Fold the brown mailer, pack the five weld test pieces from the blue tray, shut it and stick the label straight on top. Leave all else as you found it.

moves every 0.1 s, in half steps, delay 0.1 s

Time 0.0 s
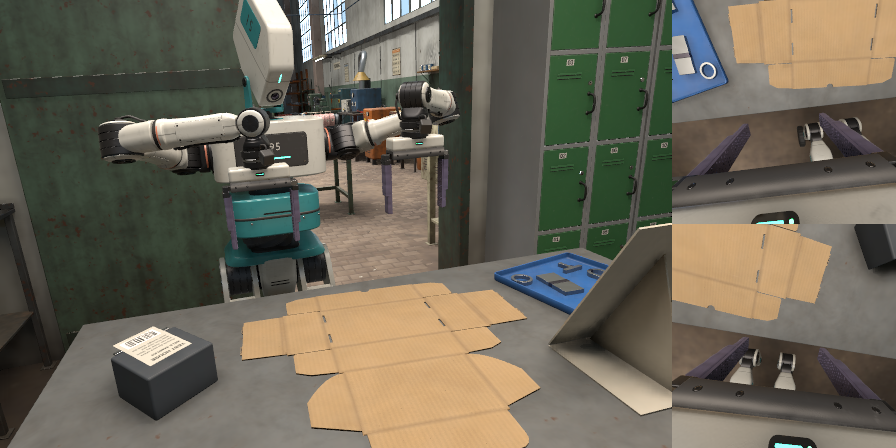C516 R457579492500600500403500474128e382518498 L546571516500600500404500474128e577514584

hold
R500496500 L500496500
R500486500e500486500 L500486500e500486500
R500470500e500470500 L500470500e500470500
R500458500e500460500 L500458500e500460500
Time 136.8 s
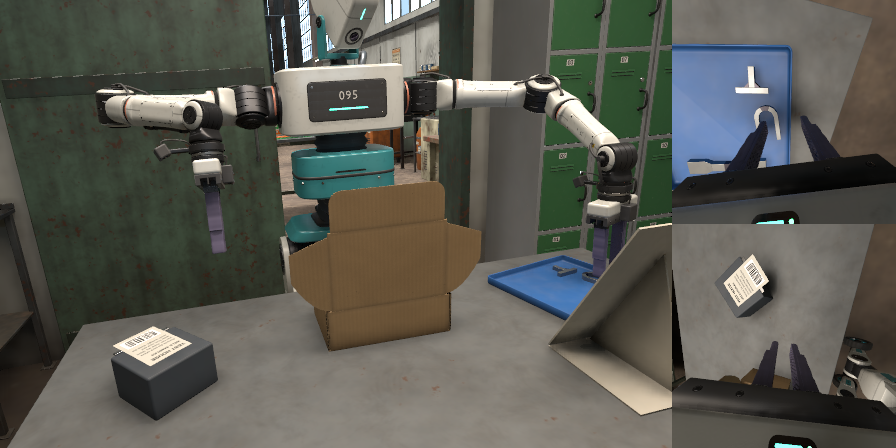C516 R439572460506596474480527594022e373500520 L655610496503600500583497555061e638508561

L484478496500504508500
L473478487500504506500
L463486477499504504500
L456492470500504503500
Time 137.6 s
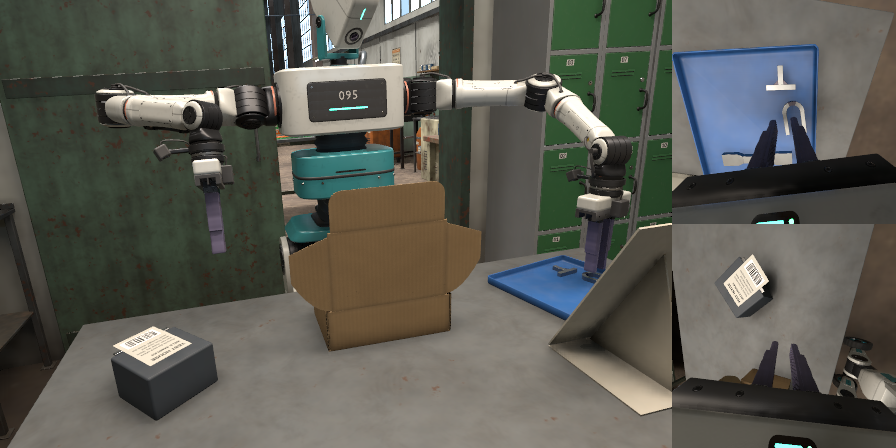C516 R439572460506596474480527594022e373500520 L643605489497600500586502551025e637507558

L504516499500498497500
L508532497501496496500
L506538500
L503534500500498497500
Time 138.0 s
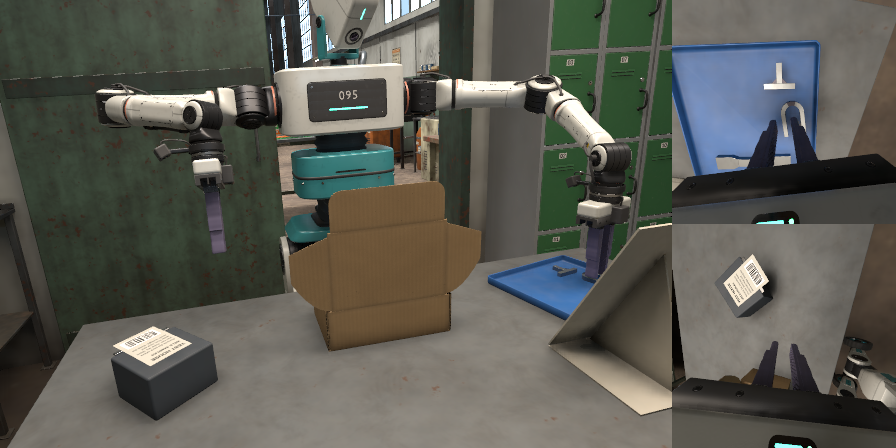C516 R439572460506596474480527594022e373500520 L644609489499600501585501552025e636508556

L500520500
hold
L500500500
hold
L500500500500500500475
hold
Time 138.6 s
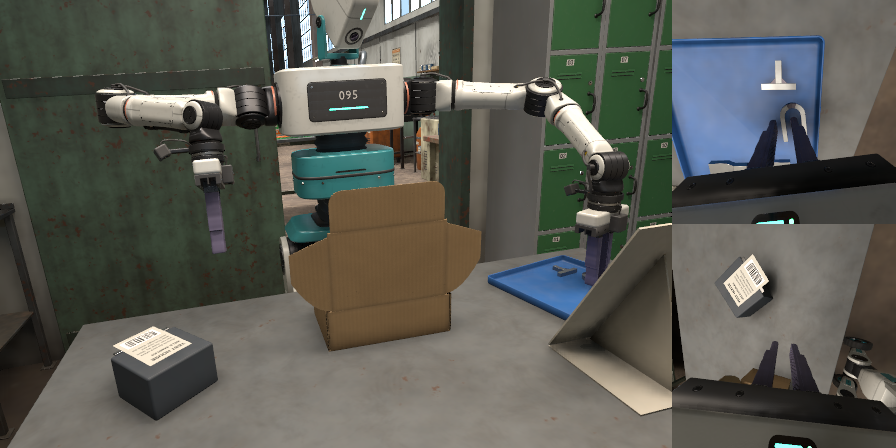C516 R439572460506596474480527594022e373500520 L644613489500600500585500553025e636510554

hold
hold
hold
hold
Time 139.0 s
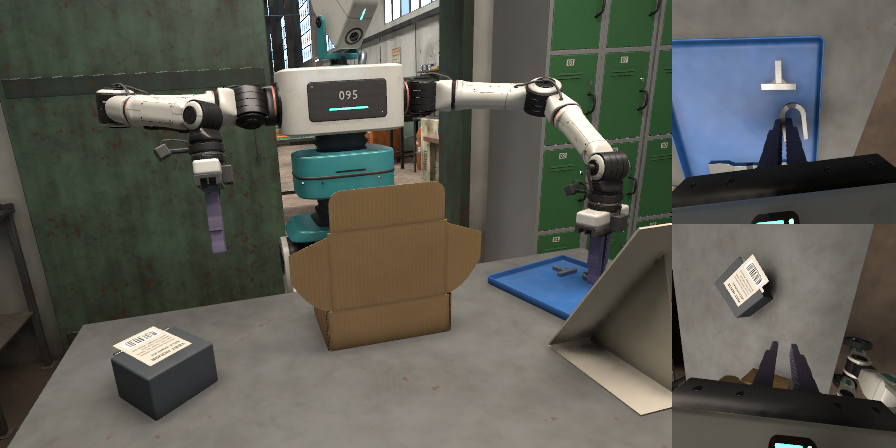C516 R439572460506596474480527594022e373500520 L644613489500600500585500553007e636510554

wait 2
L500484500
L500466500
L501446499
L493434501501504501500
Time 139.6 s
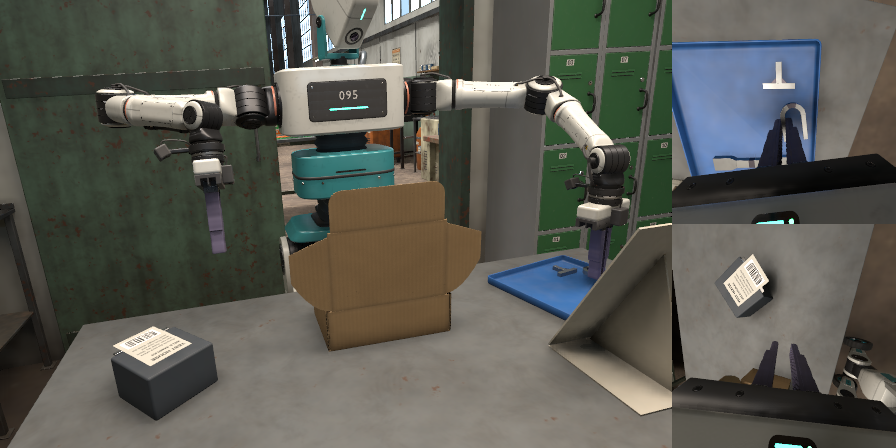C516 R439572460506596474480527594022e373500520 L644608489500600500585500553007e636509556

L458446503501516501500
Re500502500 L421468503500530500500e503480511
L404478505500538500500e500480503
L401478505501538501500e499486496
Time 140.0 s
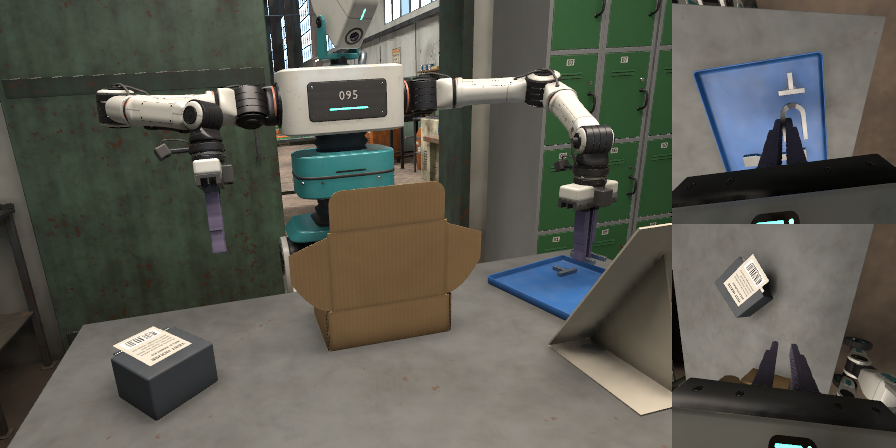C516 R439572460506596474480527594022e374500520 L633598490500600500592500539007e637504560

L402480507501538501500
L402480507501538501500
L402478507501538501500
L402478504499538501500
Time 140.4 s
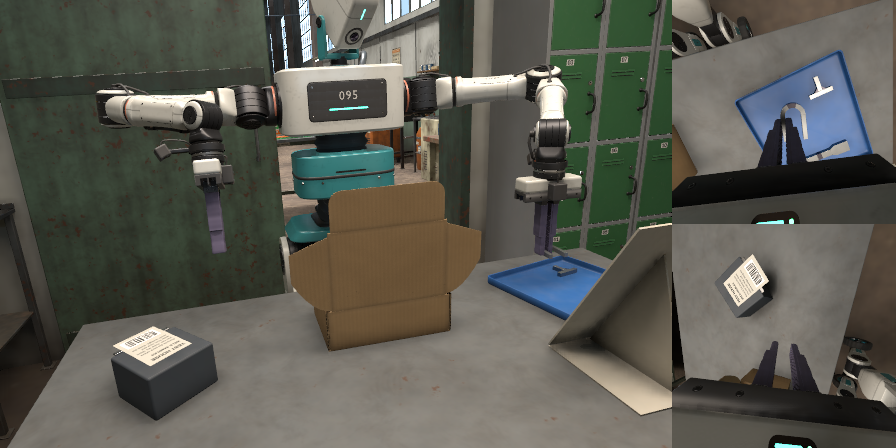C516 R439572460506596474480527594022e373500520 L611593491500600500599500510007e637502558

L402478504499538501500
L402478507501538501500
L404478505501538501500e480484452
L402480504501538501500e475482443
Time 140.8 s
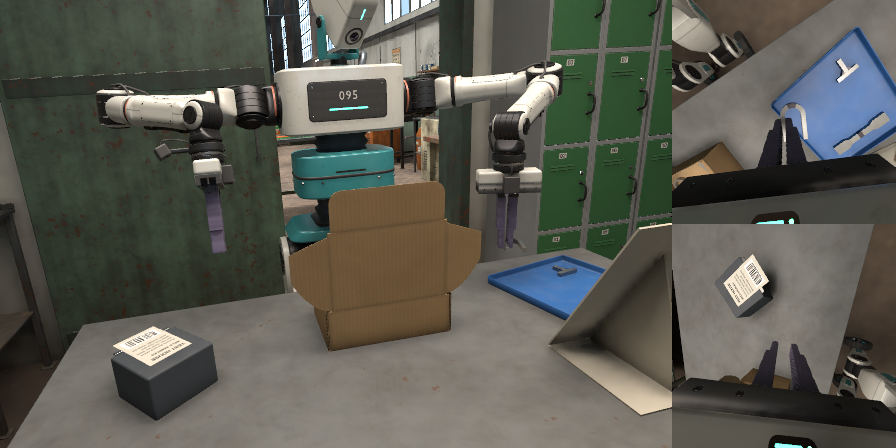C516 R439572460506596474480527594022e373500520 L590589492500600500598500481007e634500551

L401480505501538501500e469482441
L402480507501538501500
L404480503500538500500
L402482495499538501500
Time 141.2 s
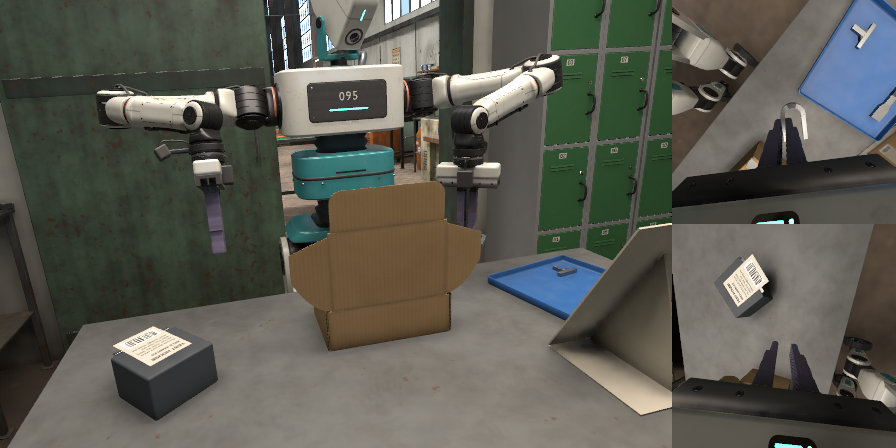C516 R439572460506596474480527594022e373500520 L568584494500600501588500453007e628496538

L401488488500538503500
L402492476500538503500
L408496464500538500500
L411502456500538500500e422500436
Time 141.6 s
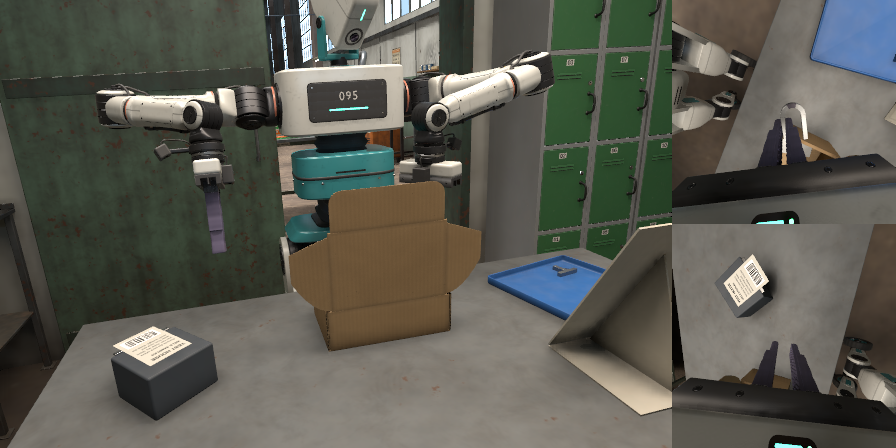C516 R439572460506596474480527594022e373500520 L547582490500600501571500430007e615495522

L414506450499536501500e422504445
L417508445499536501500e421510452
L418508443499538501500
L418508443499538501500
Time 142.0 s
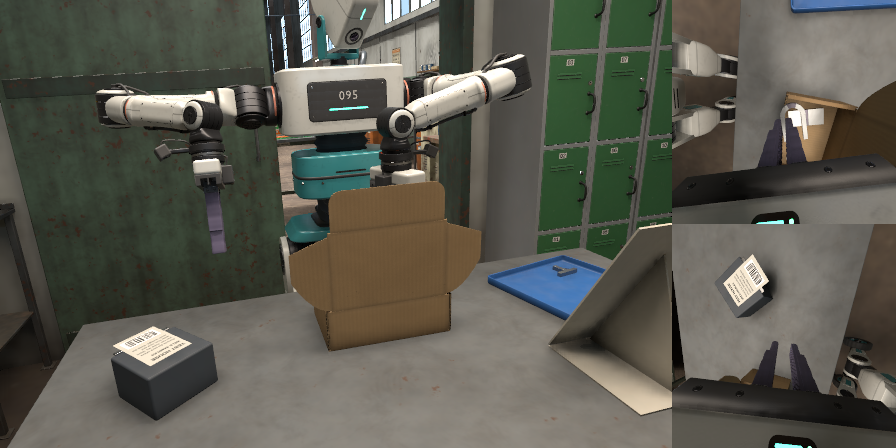C516 R439572460506596474480527594022e374500520 L528583479500600501548501412007e596497509

L418508443497538503500
L425510447497536503500
L455506466497522500500
hold
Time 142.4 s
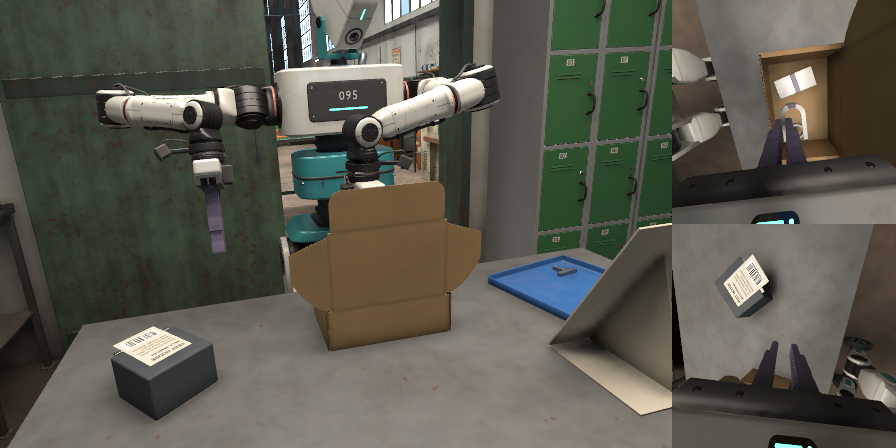C516 R439572460506596474480527594022e374500520 L511585468500600502523502403007e577501502

L501498496
hold
L501502499
L501522501
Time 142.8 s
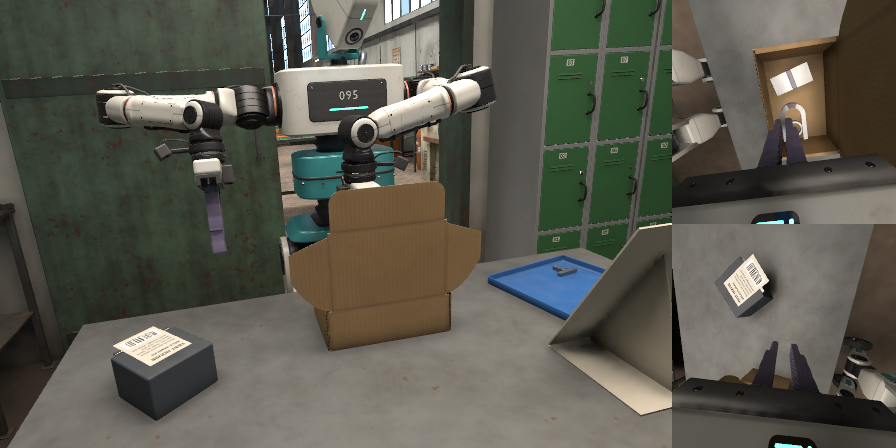C516 R439572460506596474480527594022e374500520 L511585467500600500522500402007e575502502

L501544501
L500566500
L501580499
L500584500499500501500
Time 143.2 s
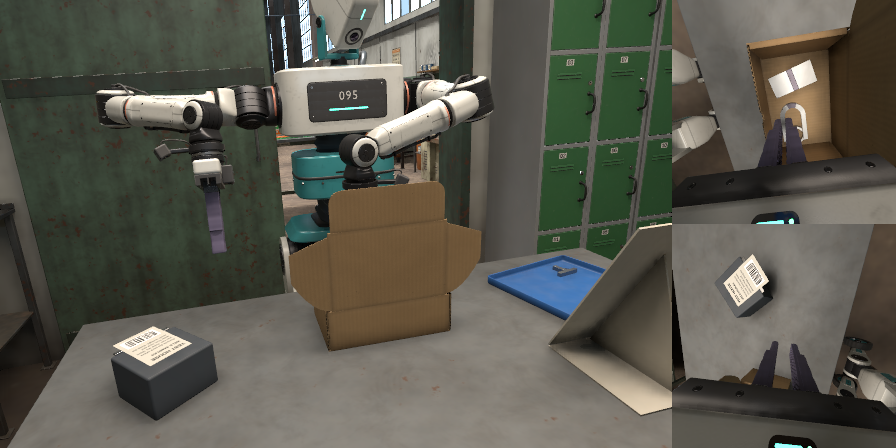C516 R439572460506596474480527594022e373500520 L511597467500600501522501402007e574507502

L500580500
L500558500
L500534500
L500518500
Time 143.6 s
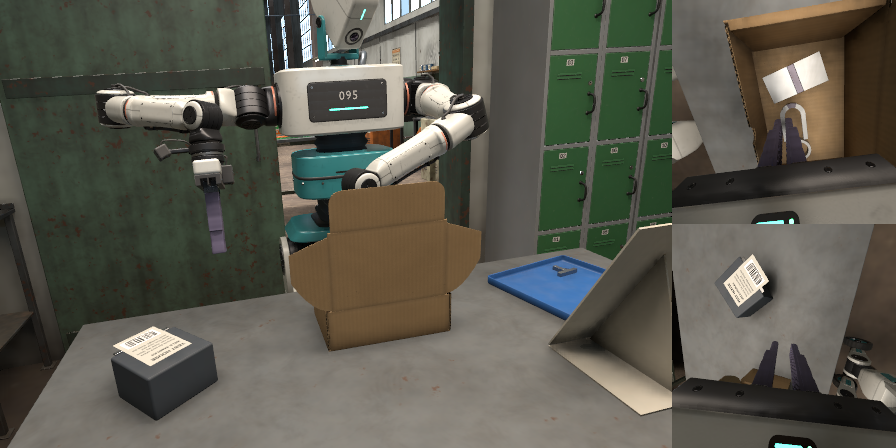C516 R439572460506596474480527594022e373500520 L511611467500600500522500402007e571516502

L500508500
hold
L500500500
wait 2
L500500500500500500513
hold
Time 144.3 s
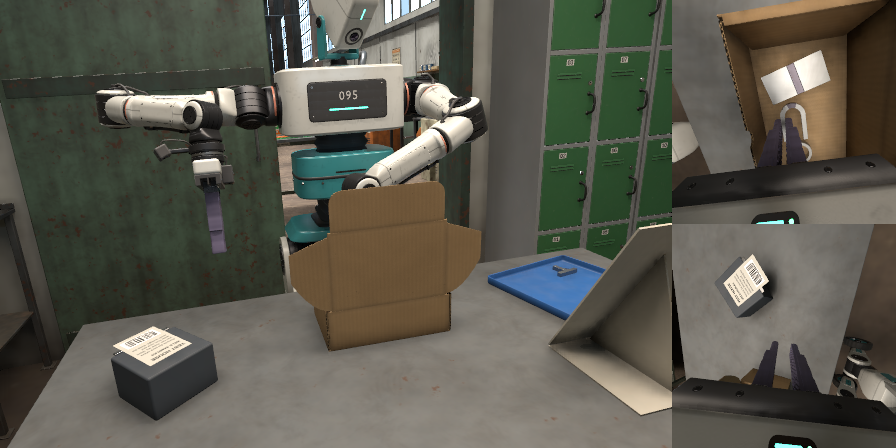C516 R439572460506596474480527594022e373500520 L511613467500600500522500402007e571518502

hold
hold
L500476500
L500434500
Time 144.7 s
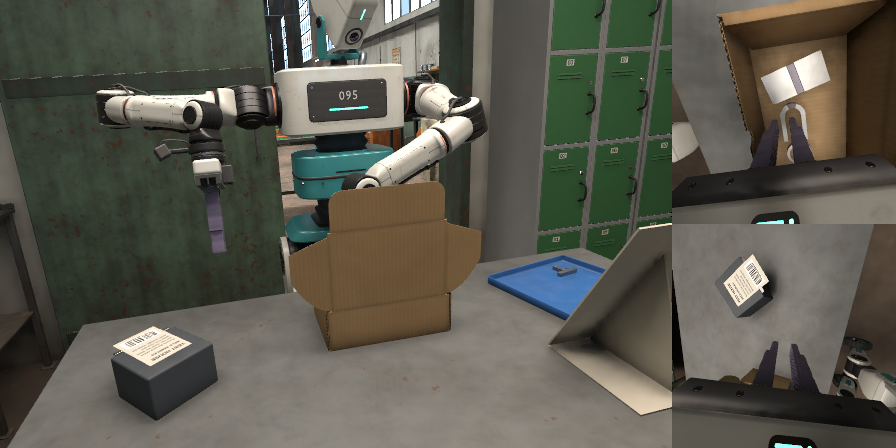C516 R439572460506596474480527594022e373500520 L511613467500600500522500402020e571518502

L500404500
L501396501
L508402511501508499500
L521414527503520500500
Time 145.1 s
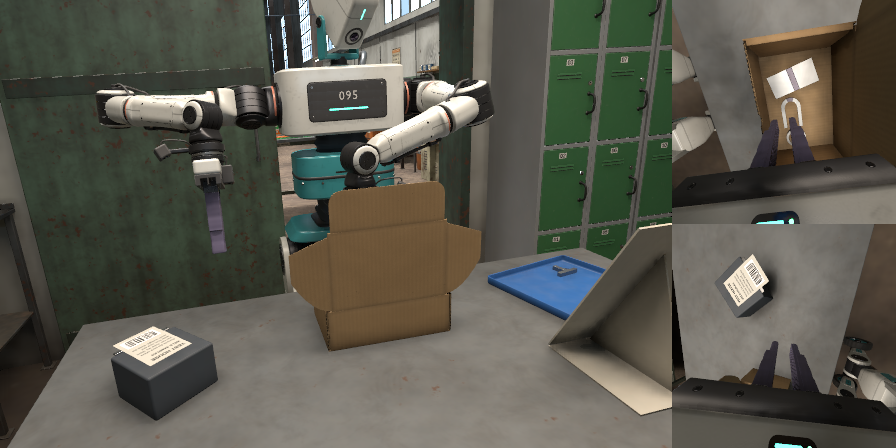C516 R439572460506596474480527594022e373500520 L511595467499600499522499402020e575507502

L544438544503528500500
L569468553500530500500e579468526
L585490554500530500500e588478534
L590498554501530499500
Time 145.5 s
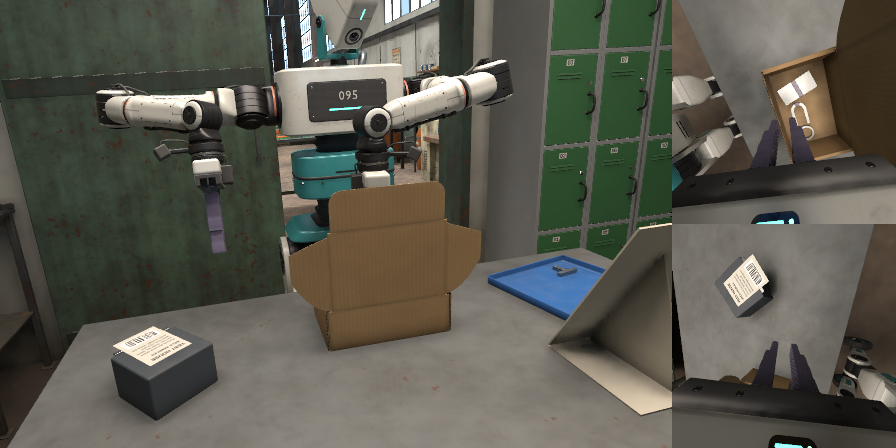C516 R439572460507596474480527594022e373500520 L520581475499600499504499400020e588498505

L592500555503530500500
L592502555503530500500
L593506551501530499500
L596508546501530499500
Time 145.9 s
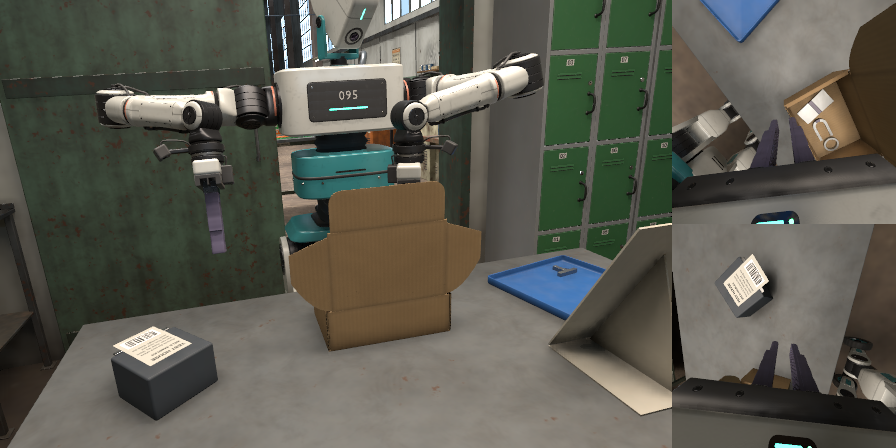C516 R439572460507596474480527594022e373500520 L540580487499600500481499402020e608496516

L597508538501530499500
L599512534501530499500e563498578
L600514530501530499500e556502582
L602516523501530499500e551508585
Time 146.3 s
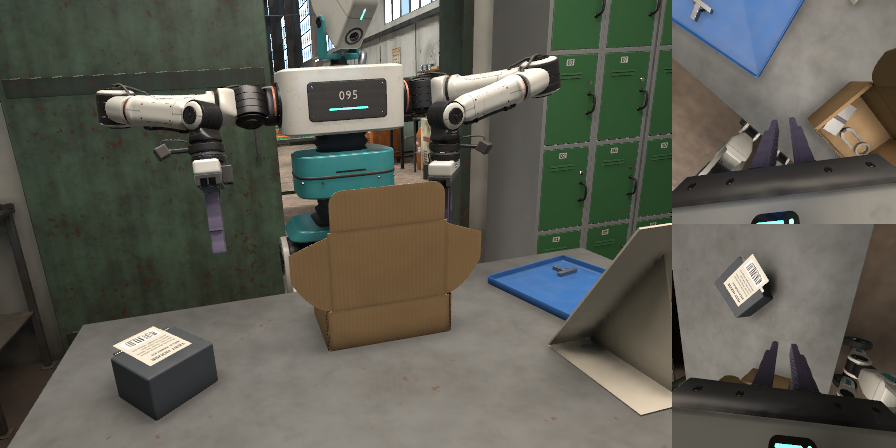C516 R439572460507596474480527594022e373500520 L561582496499600500459499409020e625497533

Re500496500 L602518520501530499500
L602516520501530499500
L602518520501530499500
L602520520501530499500
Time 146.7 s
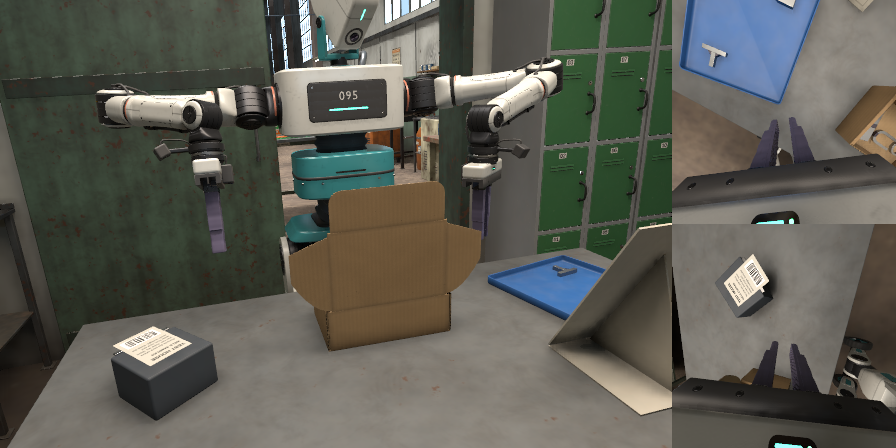C516 R439572459507596474480527594022e373500520 L584586501499600500439499421020e635499552

L602518520499530499500
L602516520499530499500
L602516520501530499500
L600516519501530499500
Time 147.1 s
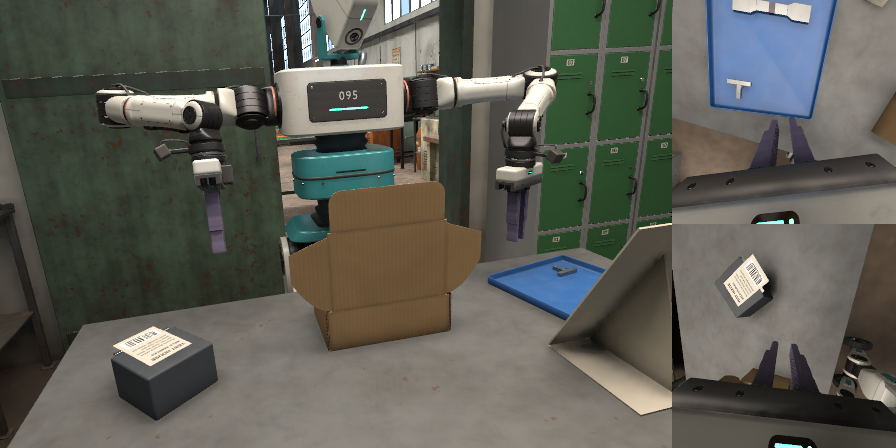C516 R439572460506596474480527594022e373500520 L606590505499600500423499436020e639503570

L600518519499530499500
L602518520499530499500
L579512514500524497500
L537506506
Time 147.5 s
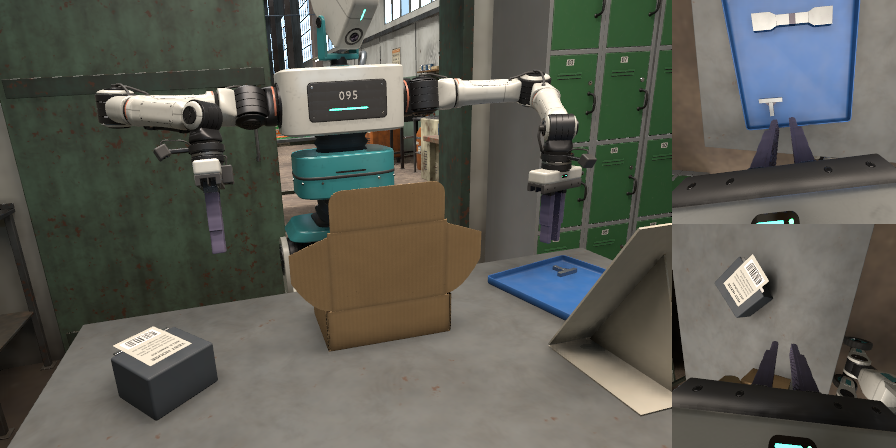C516 R439572460506596474480527594022e373500520 L628594509499600500410499455020e640505581

hold
hold
L499500501500500500500
hold
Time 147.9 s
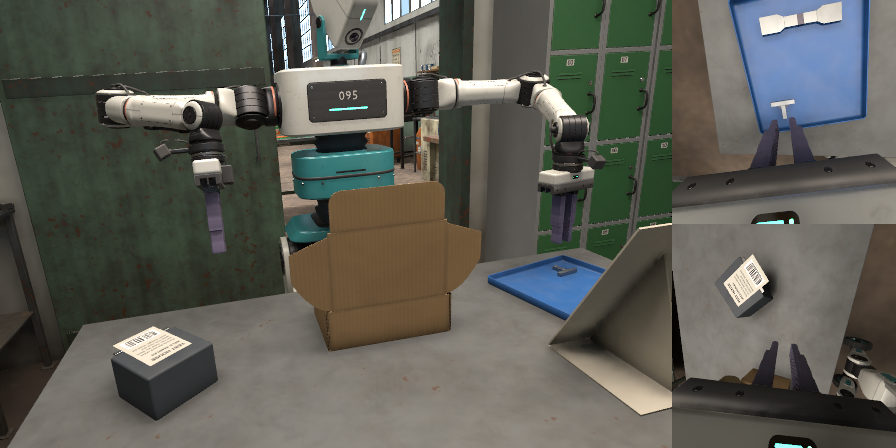C516 R439572460506596474480527594022e373500520 L633594510500600500408500460020e640505582

hold
L499528499500502500508
L496556499
L497568500500502500500e503502475
